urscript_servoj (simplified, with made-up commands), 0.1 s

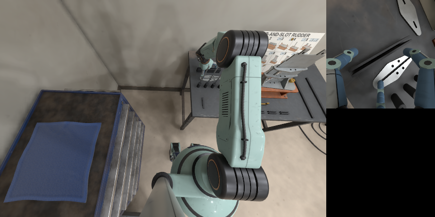R joints 0 55 75 132 -33 6, 658 -102 812, 29 -41 -86, -83 -56 -2, 114, tips 0 -65 147, 56 33 146, -57 33 146. Torso joints 276. Base. Camera 29 213 1500, 37 2 -93, 5 -100 0
servoj([-0.0010, 0.9577, 1.3116, 2.2988, -0.5797, 0.0992])
rq_move(50)
set_thumb([0.000, -0.065, 0.147])
set_index([0.056, 0.033, 0.146])
set_middle([-0.057, 0.033, 0.146])
set_torso([0.276])
set_base([0.000, 0.000, 0.0000])

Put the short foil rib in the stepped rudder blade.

servoj([-0.0009, 0.9667, 1.3070, 2.2944, -0.5769, 0.1042])
rq_move(49)
set_middle([-0.056, 0.033, 0.147])
